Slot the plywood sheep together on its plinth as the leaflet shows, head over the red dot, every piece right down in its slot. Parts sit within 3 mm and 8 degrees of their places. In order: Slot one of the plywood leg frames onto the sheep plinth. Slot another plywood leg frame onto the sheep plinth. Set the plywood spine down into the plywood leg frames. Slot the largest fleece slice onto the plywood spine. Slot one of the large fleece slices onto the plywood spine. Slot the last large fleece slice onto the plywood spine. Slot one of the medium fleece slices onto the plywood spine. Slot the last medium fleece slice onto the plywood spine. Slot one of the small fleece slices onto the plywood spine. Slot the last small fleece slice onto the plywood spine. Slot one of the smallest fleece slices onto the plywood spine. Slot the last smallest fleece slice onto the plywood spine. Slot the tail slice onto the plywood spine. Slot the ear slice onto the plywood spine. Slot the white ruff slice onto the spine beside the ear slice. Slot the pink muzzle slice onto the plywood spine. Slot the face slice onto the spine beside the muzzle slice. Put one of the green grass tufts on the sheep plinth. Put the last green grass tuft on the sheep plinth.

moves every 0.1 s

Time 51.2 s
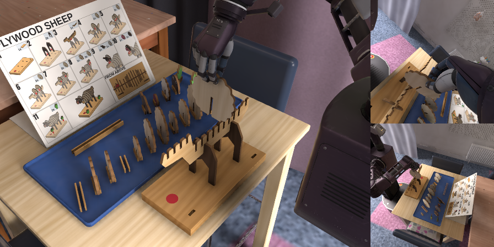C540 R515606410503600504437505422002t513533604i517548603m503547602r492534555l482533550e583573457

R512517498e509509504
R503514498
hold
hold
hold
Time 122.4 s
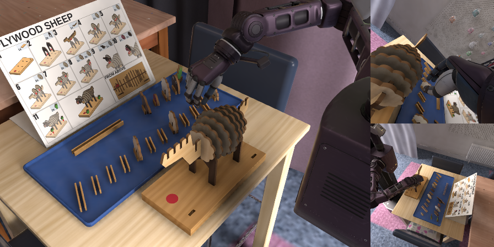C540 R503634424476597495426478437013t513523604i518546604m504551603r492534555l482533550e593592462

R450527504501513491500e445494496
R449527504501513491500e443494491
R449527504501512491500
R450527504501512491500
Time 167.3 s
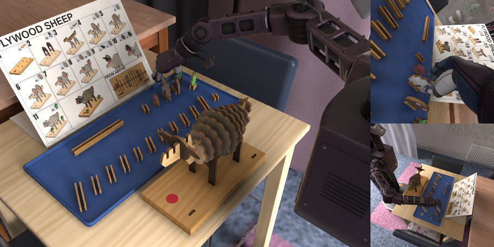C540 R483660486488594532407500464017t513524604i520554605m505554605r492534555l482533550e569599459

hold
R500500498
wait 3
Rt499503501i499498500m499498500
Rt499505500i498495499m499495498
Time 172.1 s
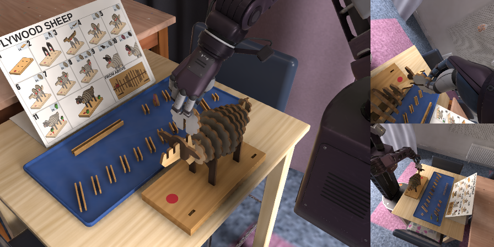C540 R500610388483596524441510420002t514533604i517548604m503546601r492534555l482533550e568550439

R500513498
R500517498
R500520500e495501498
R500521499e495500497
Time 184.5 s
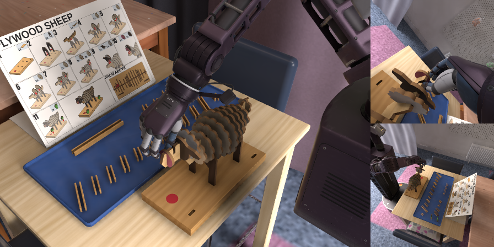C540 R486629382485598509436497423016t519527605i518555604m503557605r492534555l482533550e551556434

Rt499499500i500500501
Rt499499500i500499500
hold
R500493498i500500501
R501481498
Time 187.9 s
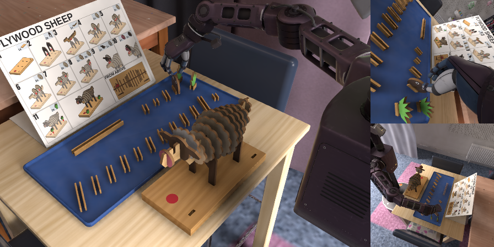C540 R490656496493599516407500463017t518526605i518555605m503557605r492534555l482533550e564601458

hold
hold
hold
R501507499t494498500i502499500m502498500
R501515499
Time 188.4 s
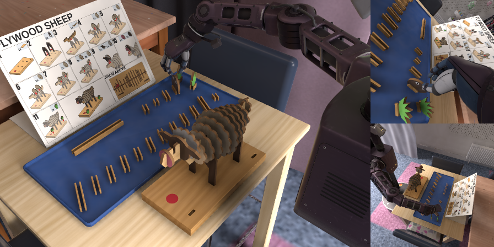C540 R490656495493598516407500464017t517526605i518555605m504557605r492534555l482533550e564602458

R501518498
R500515498
R500509499
R500502499
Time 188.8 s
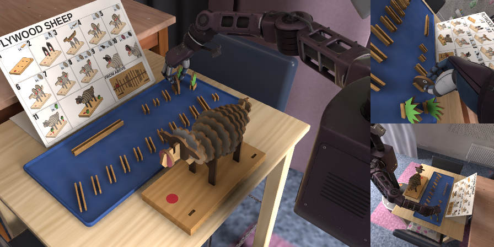C540 R490663495493599516407500463018t512524605i520555605m505555605r492534555l482533550e563606457

hold
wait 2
Rt500506499i499498500m499496499
Rt500507499i499495498m499495498
hold
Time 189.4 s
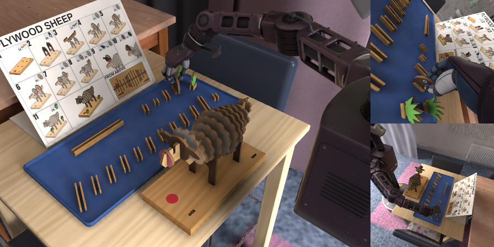C540 R490663495493598516407500463012t512528604i519553605m505552604r492534555l482533550e563606457

Rt501506499i499495498m499495498
Rt501506499i499496499m499496498
Rt501506499m499496498
Rt501506499i499496499m500496498
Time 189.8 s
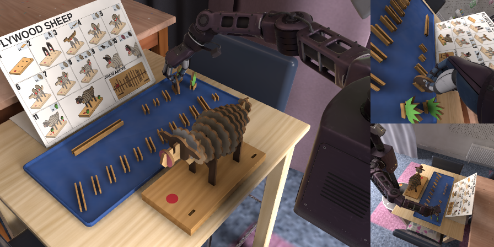C540 R490663495493598516407500463003t513532604i518548603m503548602r492534555l482533550e563606457

Rt501507499m500496498
Rt501508498
hold
hold
R500488498
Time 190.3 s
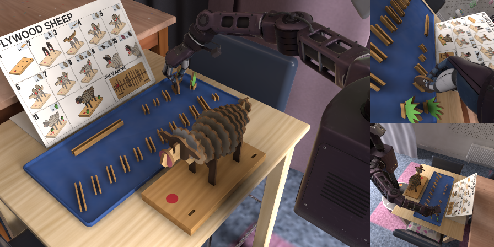C540 R490663495494599516407500463002t513533604i517548603m503548602r492534555l482533550e564605458

R500476495
R500469482501498500500
R501469466501496499500
R502471455500494499500e523469505
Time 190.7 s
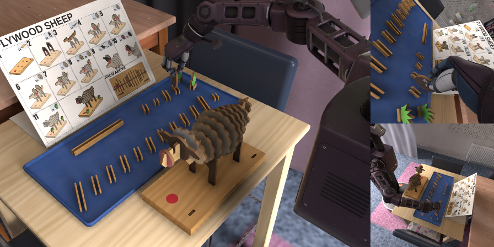C540 R490652489494598517408501461002t513533604i517548603m503547602r492534555l482533550e570597460

R501473451500493499500
R501475449500493499500
R501475449500493499500
R501475448500493499500
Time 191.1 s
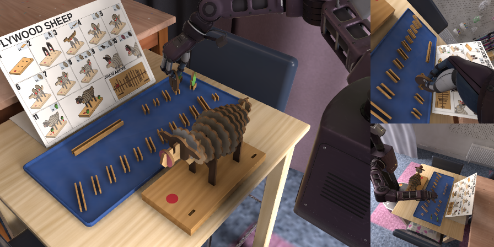C540 R491641468493598517412502452002t513533604i517548603m503547602r492534555l482533550e577586460

R501475449500493499500e505476495
R501475449499493499500e502476494
R501475449499493499500e499477493
R501475448500493499500
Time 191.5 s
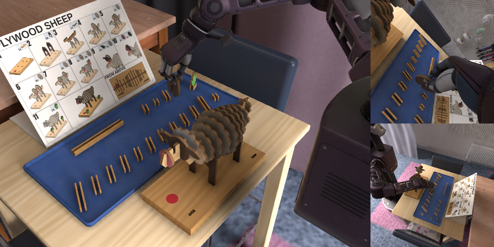C540 R491631447492598516417503444002t513533604i517548603m503547602r492534555l482533550e578576457

R501475449500493499500
R501474448500493499500
R501475449500493499500
R501476449500493500500e490477486
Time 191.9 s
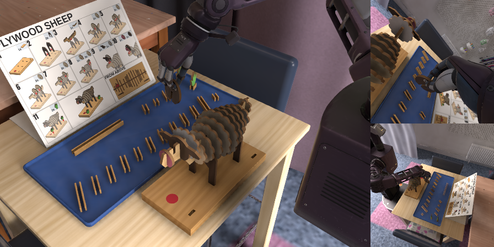C540 R492620424492598516424504435002t513533604i517548603m503547602r492534555l482533550e574564452

R501476449500493500500e489476484
R501475449500493499500e487478483
R501475449500493499500e486479482
R500476450500493499500e485480480
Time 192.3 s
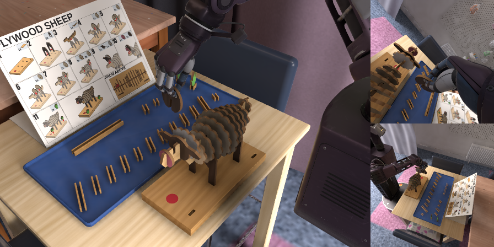C540 R492611406491598516430505429002t513533604i517548603m503547602r492534555l482533550e570557446

R501477449500493499500e485481479
R501486450500493499500e483484479
R501498454500494500500e482488480
R500511468499496500500e485494487
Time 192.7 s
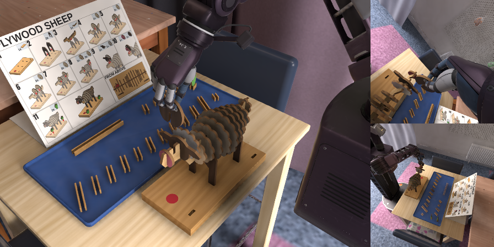C540 R493605385490598516437506422002t513533604i517548603m503547602r492534555l482533550e562550437

R500518484499498500500
R500514496
R500506499
hold
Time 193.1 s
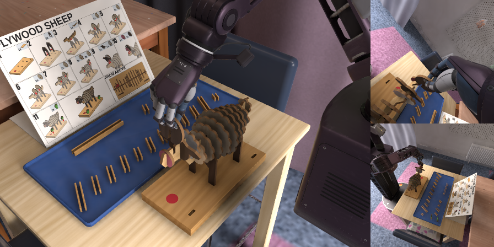C540 R493610382490598515439506421002t513533604i517548603m503547602r492534555l482533550e560550435

hold
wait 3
R499501499
hold
hold
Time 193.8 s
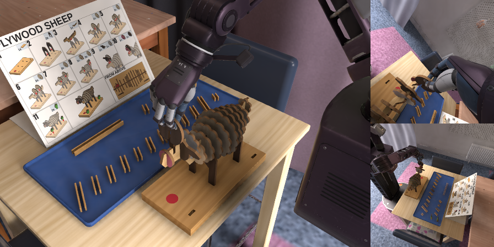C540 R492610382490598515439506421002t513533604i517548603m503547602r492534555l482533550e559550435

hold
R500500500501498495500
R500501500502497491500
R500505499501498493500
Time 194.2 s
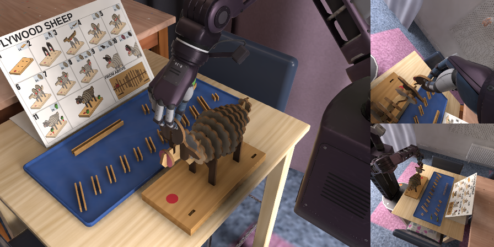C540 R493611382497599516441511420002t513533604i517548603m503547602r492534555l482533550e557552435

R500510498
R501515499
R501520499
R500523499e494503498
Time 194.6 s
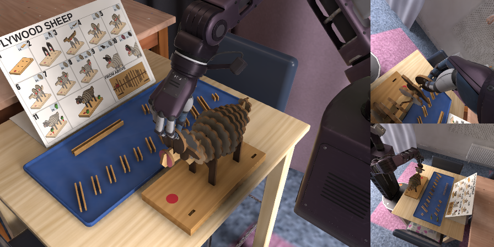C540 R493618382498599516441512420002t513533604i517548603m503547602r492534555l482533550e555554436

R499522499
R500517499
R500513499
R500507499
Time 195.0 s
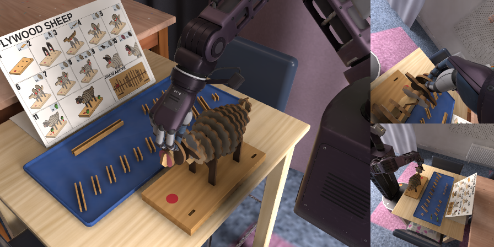C540 R493625382498599516441512420002t513533604i517548603m503547602r492534555l482533550e553555435

hold
hold
Rt501506498i500497499m500498499
R500500499t500502500i500499500m500499500
Rt500499500i500501500m500501500
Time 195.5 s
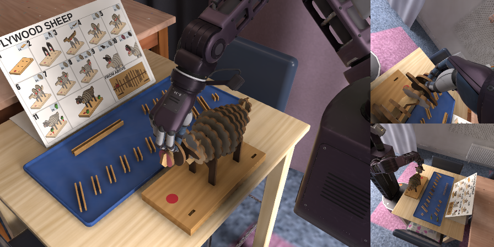C540 R493625382498599516441512420003t513532605i518549604m503547602r492534555l482533550e552555435

Rt500497500i500503500m500503500
R500498499t500497500i500504500m500504500
R500494499i500503500
R500486498t500498500i500499500m500499500
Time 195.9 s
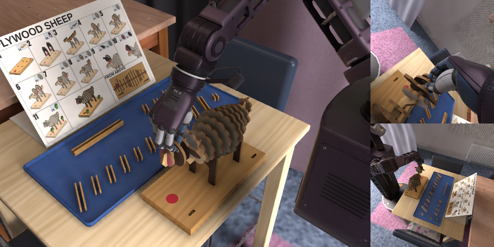C540 R493622382498599516441512420009t513529605i518552604m503551602r492534555l482533550e553555435

R501481501500501500500t500495500m500498501
R502486516498505500500i501500501m501501502
R503495534496511500500i502502502m502503503e524505519
R504505546494514500500i502503501m502504502e528509523
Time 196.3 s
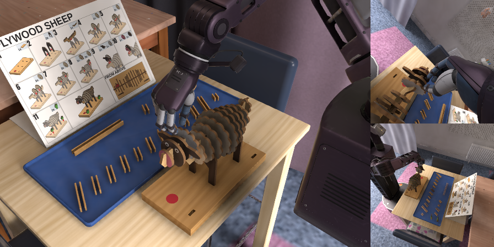C540 R494619391499599512433508426014t513525605i519552605m504552604r492534555l482533550e559555440

R504510550494516500500
R504513552494516499500t500499500i501502500m501502501
R504515552494517499500
R504515552494516500500e526519518
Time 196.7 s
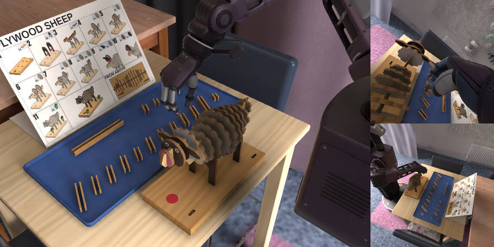C540 R496625413502600502418503443017t513524605i520554605m505554605r492534555l482533550e571563450

R504514552494516500500
R504514552495516500500
R505514551495517499500
R505514551494517499500
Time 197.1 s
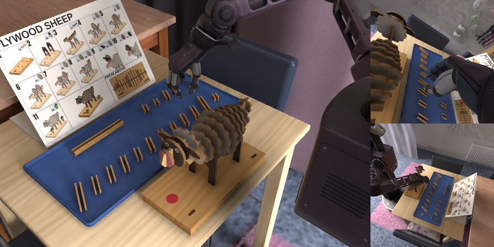C540 R497631434502600493407499464017t513524605i520554605m506554606r492534555l482533550e581571456

R505514551494516500500e517519509
R505515552494516500500e513517507
R505514552495516499500
R504514551495516499500
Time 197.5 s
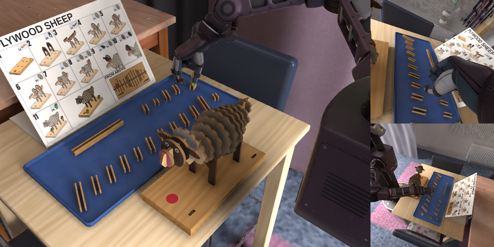C540 R500637456500599483401497486017t513524605i520554605m506554606r492534555l482533550e586579460

R504514551495517500500
R505514552494517500500
R505513552494517500500e496516503
R505514551495516500500e492519503
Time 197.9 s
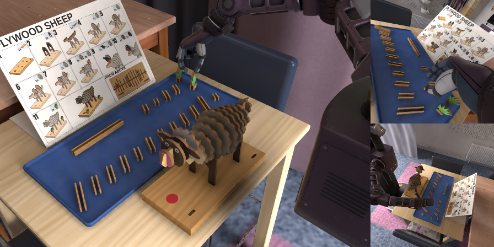C540 R501643478495597475401498511017t513524605i520554605m506554606r492534555l482533550e586587461

R504514550495516500500e489522502
R505516548495516500500
R504517545495515500500
R503519533497511500500
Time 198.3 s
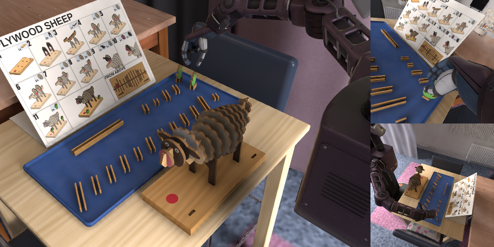C540 R503650498489594468405500532017t513524605i520554605m506554606r492534555l482533550e580597462

R501520519498506500500
R500513507500503500500
hold
hold
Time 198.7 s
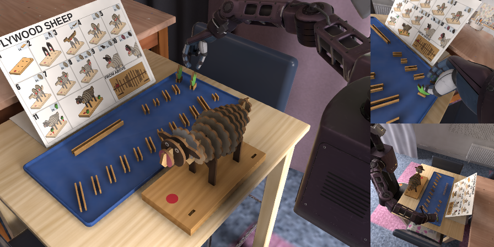C540 R504655501488594468407500536017t513524605i520554605m506554606r492534555l482533550e576602461

hold
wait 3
R500498499
hold
hold
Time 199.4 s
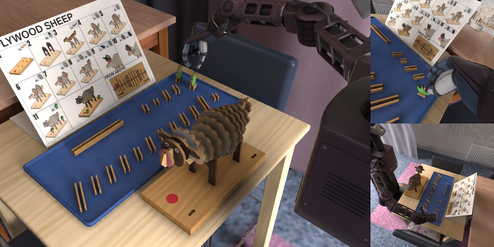C540 R503654502488594468407500536017t513524605i520554605m506554606r492534555l482533550e576601461

R500499498
hold
hold
R501506499499500500500
R501515498
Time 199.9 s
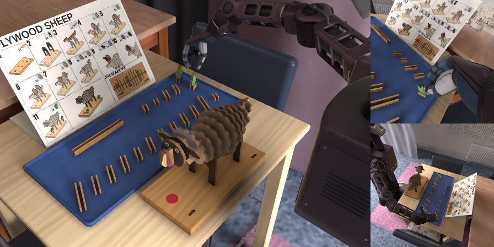C540 R504656501488594468407500536017t513524605i520554605m506554606r492534555l482533550e575602461

R500523498
R500525499
R500523499e493520497
R500517498e496516498
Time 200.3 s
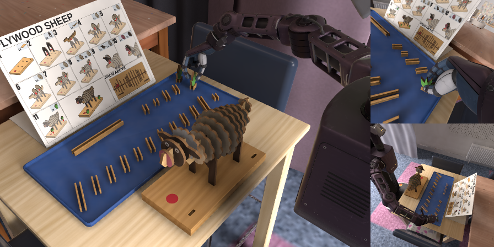C540 R503666501488594467407500536017t513524605i520554605m506554606r492534555l482533550e573609460

R501509498
hold
hold
R500499499t499504500i499498500m499498500
Rt499507499i498495499m499495498
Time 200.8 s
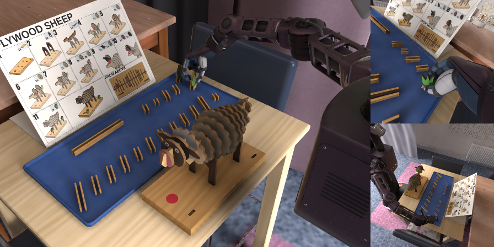C540 R504667501488594467407500536017t513525605i520554605m505554606r492534555l482533550e573611460

Rt500507499
Rt501508499i499495499m499495498
Rt501507499i499495499m499495498
Rt501507499i500495499m499496498
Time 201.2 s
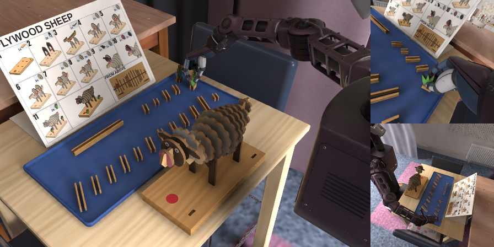C540 R504668501488594467407500536004t513532604i518549604m504548603r492534555l482533550e573611460

Rt502509497i500495498m500496498
Rt502510496m500496497
hold
Rt501509497m500496498
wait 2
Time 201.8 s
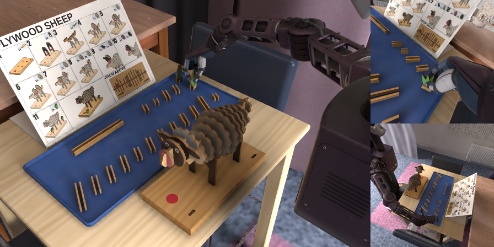C540 R504668501488594467407500536002t513533604i519548604m503547603r492534555l482533550e573611460

R500492499
R500485499
R500480499
R500480498
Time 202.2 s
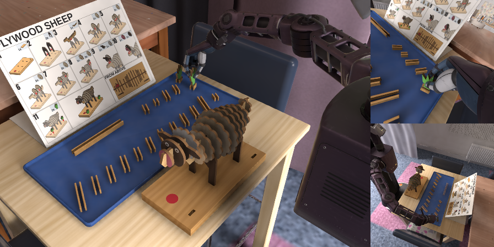C540 R504662501488594467407500536002t513533604i519548604m503547603r492534555l482533550e575607461

R500486498
hold
hold
R500499499
hold
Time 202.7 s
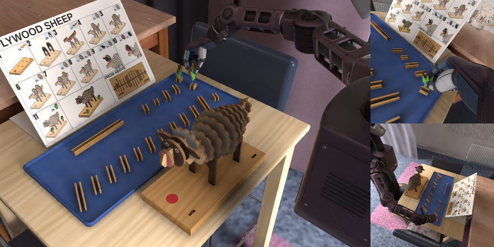C540 R504660501488594467407500536002t513533604i519548604m503547603r492534555l482533550e575606461

B497502500
B487506500
B474513501
B462519501
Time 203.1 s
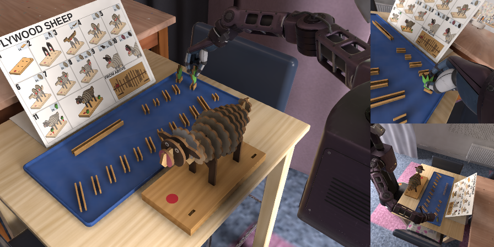C540 R505660496488594467407501536002t513533604i519548604m503547603r492534555l482533550e578606455

B454523501
B449525501
B447526502
B451525502
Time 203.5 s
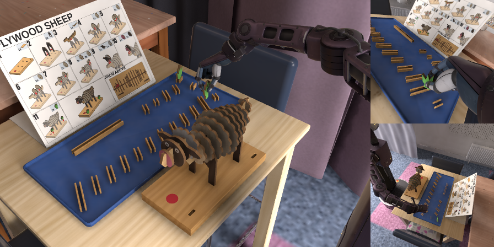C540 R514659473488594467406500535002t513533604i519548604m503547603r492534555l482533550e586606433

B458521501
B469516500
B481509500
hold
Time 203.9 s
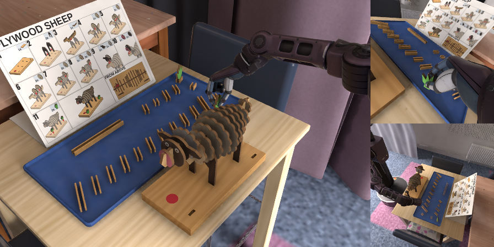C540 R520659458488594468406500535002t513533604i519548604m503547603r492534555l482533550e592607419

hold
hold
hold
hold
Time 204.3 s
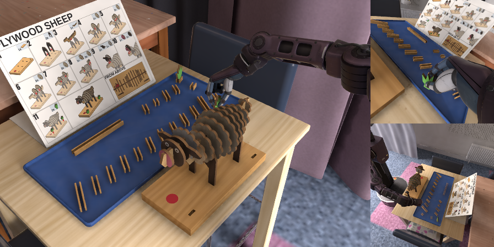C540 R520660459488594467406500535002t513533604i519548604m503547603r492534555l482533550e592606419

hold
hold
R508498493501501501500
R518496486501503501500
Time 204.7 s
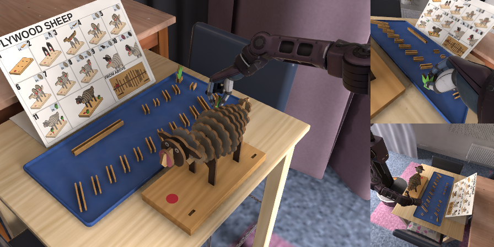C540 R521660458488594468407500536002t513533604i519548604m503547603r492534555l482533550e594606419

R530494479502504502500
R537493474502505503500
R541493470502506504500
R542493468501506504500
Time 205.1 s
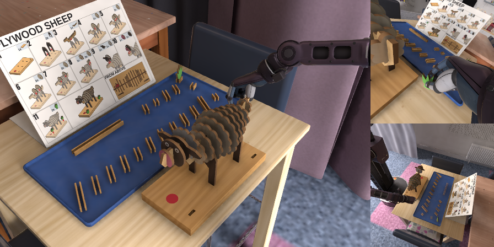C540 R535657449482594472410495543002t513533604i519548604m503547603r492534555l482533550e620600420

R542493467501506504500
R541493467502506503500
R538493464502506503500
R530495460502507504500
